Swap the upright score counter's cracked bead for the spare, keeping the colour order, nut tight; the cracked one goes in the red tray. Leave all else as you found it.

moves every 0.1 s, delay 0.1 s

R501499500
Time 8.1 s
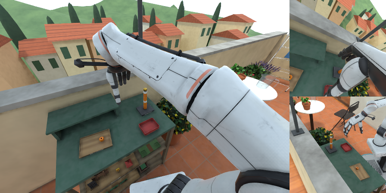C538 R468581365500600501480499598136t521485675i530648677m506649678r482650673l460647646e544535254

hold
R501500500i501500500m501500500r500485502l500497502
Ri503500500m502500500r501441491l502469509
Ri503500500m503500500r502417458l509424494
Rr503430425l510414454
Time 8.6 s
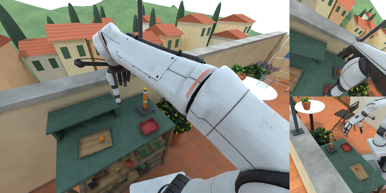C538 R468581365500600501480499598136t521485675i532648677m507649678r483607670l462626654e544535254

Rr502469435l506446436
Rl501487452
Ri501500500r501500491l499502479
Rr501500497l501500495
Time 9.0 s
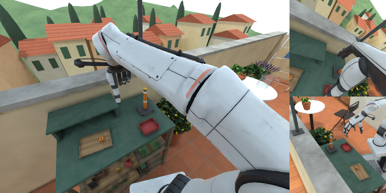C538 R468581365500600501480499598136t521484675i533648677m509649678r485557596l469555591e544535254

R501497500l501500497
R501491500l501500497e500492500
R501483500e500483500
R501477500e500478500
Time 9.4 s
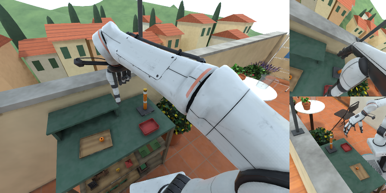C538 R468581365500600501480499598136t521484675i534648677m509649678r486557594l469555586e544536254

R501473499l501501499e500478500
R501475499e500479500
R501478500e500480500
R501480500e500480500
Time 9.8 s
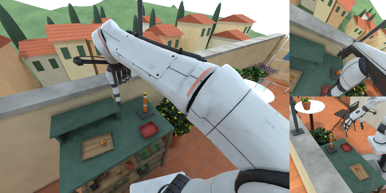C538 R468580365500600501480499598136t521484675i534648677m509649678r486557594l470556584e544536254

R501480500e500480500
R501479500e500479500
R501480500e500479500
R501484500e501479499
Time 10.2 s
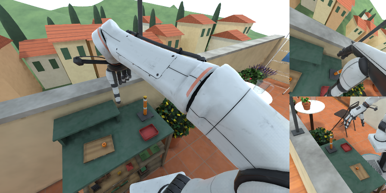C538 R468580365500600501480499598136t521484675i534648677m509649678r486557594l470556584e544536254

Re501487499
hold
R501500499
hold
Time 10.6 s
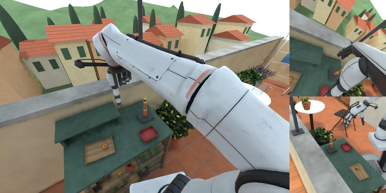C538 R468582365500600501480499598136t521484675i534648677m509649678r486557594l470556584e544534254

hold
R503507507500504500500t500502501i500495501m500498500
R506517514500509500500t500507502i500490501m500493500
R510528522500514500500t500512502i500486501m500488500
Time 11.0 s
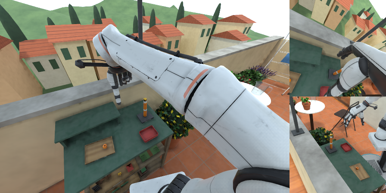C538 R469584367500600501484499599136t521485675i534645678m509648678r486557594l470556584e544534255

R512533527500518500500t500512501i500488500m500488500
R513537529500520500500t500509500i500489500m500488500
R513537529500520500500t500507499i500489500m500488500
R513537529501520499500t500509499i500489500m500488500
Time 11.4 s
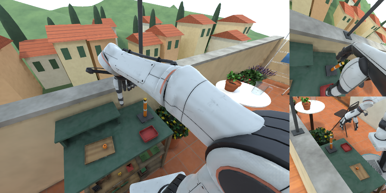C538 R474598378499600500511501599109t521500677i534628678m509632678r486557594l470556584e538534261

R512536529501519499500t500510500i500489500m500488500
R512536529501519499500t500511500i500489500m500488500
R513536529501520499500t500511500i500489500m500488500
R513537528501520499500t500510500i500488500m500488500
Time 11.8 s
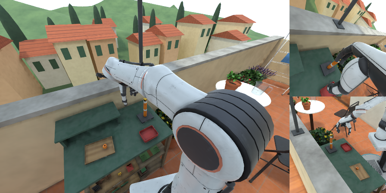C538 R479614391499600499540501592081t521512677i534614678m509616678r486557594l470556584e530534273

R512534526501518499500t500510500i500488500m500488500
R510526521501514499500t500510500i500488500m500488500
R507517514501511500500t500510500i500494500m500490500
R503508506501517500500t500510500i500496500m500495500
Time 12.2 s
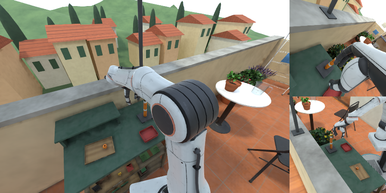C538 R483628401500600499560501580053t521525677i534598678m509601678r486557594l470556584e521537287

R501502501501525499500t500510500m500497500
R500499499501529499500t501509498i499494498m500494498r500500499l500500499
R500499499500528499500t500501500i500499500m500499500r499500500l500500501
R501499499499517499500t500503500i500499500m500499500l500499500
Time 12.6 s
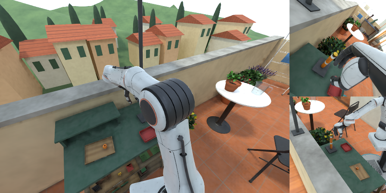C538 R483629402500600501585500552035t522537676i533594677m509594677r486557593l470556584e515541295

R501500499499506500500t501516497i499494499m500494498r500501497l500500498
Rt500501500i500501500m500501500r500501500l501500500
Rr500500501l500500501
Rt499491502
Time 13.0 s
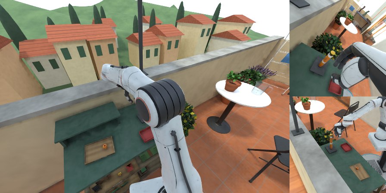C538 R483629402500600500590500543028t522543675i533593677m509593677r486557592l470556584e512544299

hold
R502498499i500501500
Rl501500500
R502498499
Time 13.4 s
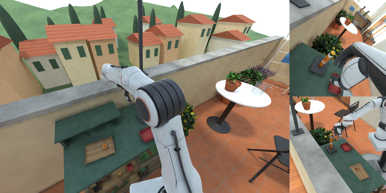C538 R483629402500600500590500543038t521537677i534596678m509596677r486557594l469555585e512544299

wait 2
B501499500
B505492500
B512480500
B520467500
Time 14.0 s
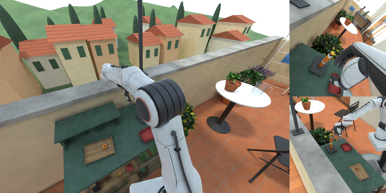C538 R484628402500600500590500543038t521537677i533596678m509596677r486557594l470555585e513544300

B526459501
B527457501
B523462500
B516473500
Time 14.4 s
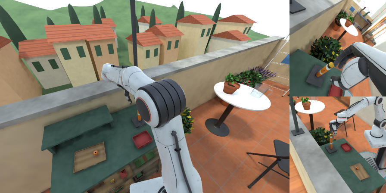C538 R484629402500600500590500543038t521537677i533596678m509596677r486557594l470555585e512544299

B508487500
hold
hold
R500499499
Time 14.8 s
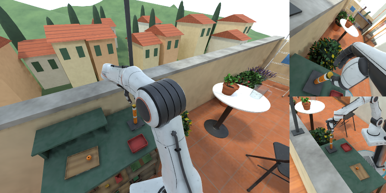C538 R483629402499600500590501543038t521537677i533596678m509596677r486557594l470555585e512544299

hold
hold
hold
hold
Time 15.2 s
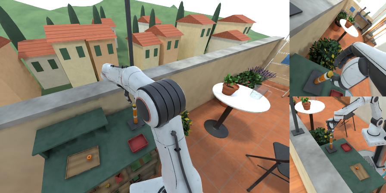C538 R483629402500600500590500543038t521537677i533596678m509596677r486557594l470555585e512544299

R501502499500506500500
R501505498500513500500
R500508498500516500500
R500507499500516500500
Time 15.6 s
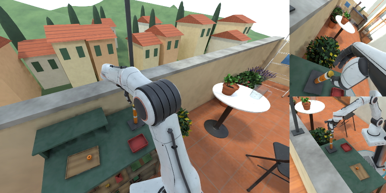C538 R483630402500600500595500531038t521537677i533596678m509596677r486557594l470555585e511546302

R500508499500517500500
R500509498500516500500
R501512498499513500500
R501514499499509500500t500503500i500497500m500498500
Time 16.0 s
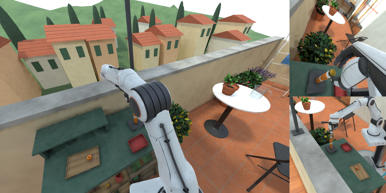C538 R483634402500600501600500508038t521537677i533596678m509596677r486557594l470555585e507551308

R501516499500505500500t500509500i500492500m500492500
R501514499500501500500t500512500i500488500m500489500
R501508499t500501500i500499500m501500500
Rt501508498i499498499m500499499r500500498l500500498
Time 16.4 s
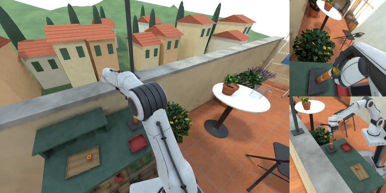C538 R483641402500600500600500501022t521544677i534588678m509587678r486557594l470555585e505554312

Rt502521492i498492496m500494496r500500496l501500496
Rt504536486i498482494m499483493r500500496
Rt503531488i498484495m499487495r500500496l501501496
Rt503533487i497482494m499488495r500500496l501501496
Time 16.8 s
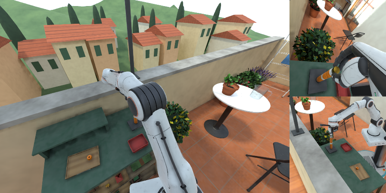C538 R483641401500600500600500502016t522548675i534587677m509584675r486557590l470555581e505554312

Rm499489496r500501496
R503498499500499500500r500501496l500501497
R503498499500491500500m500490496r500501496l500501497
R503498499500481500500
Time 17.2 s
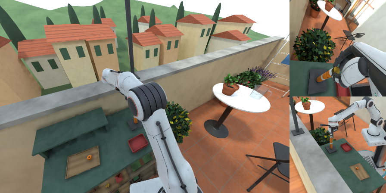C538 R483641402500600500600500504016t522548676i533587677m508583675r486557585l470557577e505554312

R503498498500477501500r500501496l500501497
R503498499501477501500
R503497499501477500500
R503497499500474500500t497532487r499502499l500501499
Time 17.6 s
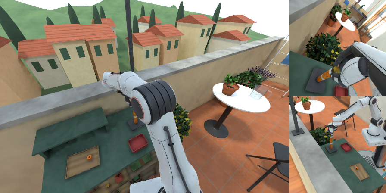C538 R483642401500600500593500536014t527549675i533587677m508582675r486558581l469558573e509548304

R503497500500465501500
R503497500501456501500
R503497500501452501500t495532488i498482494r500502499
R503497500501451501500
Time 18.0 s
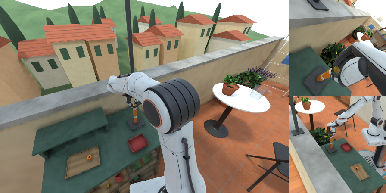C538 R483642401501600499561500580015t525549675i533587677m508582675r486560580l469559573e517540293

R504497499501458502500
R504497499501469502500
R503497500501477501500
R503498500500479501500
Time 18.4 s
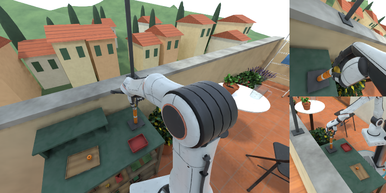C538 R483641401501600499508501600015t523549676i535587677m508584676r486561579l469559572e526536284

R503498500500479501500
R503497500501480501500
R503497500500481501500
R503497500500482501500
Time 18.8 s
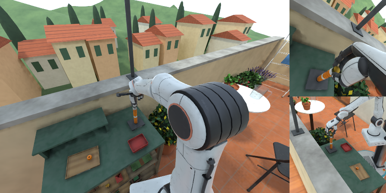C538 R483641401501600500478500597015t522550676i535587677m508584676r486561579l469559572e529535282

R503497500500482501500
R503497500500482501500
R502497501500482501500
R502497501500481501500
